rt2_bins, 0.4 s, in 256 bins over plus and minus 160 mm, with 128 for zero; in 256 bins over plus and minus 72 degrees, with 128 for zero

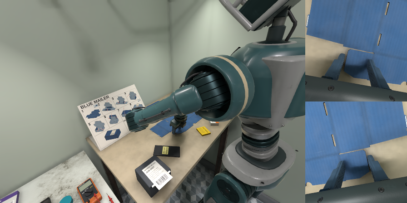R 452 -195 18, 24 16 -96, 21 -97 -10, 50. L 391 87 18, 29 -3 -96, 22 -97 10, 51. Base. Camera -188 521 615, 80 -39 -46, -48 -87 -10

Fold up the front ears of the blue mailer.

0 126 138 145 128 128 128 138 130 117 145 128 128 128 139 128 128 128
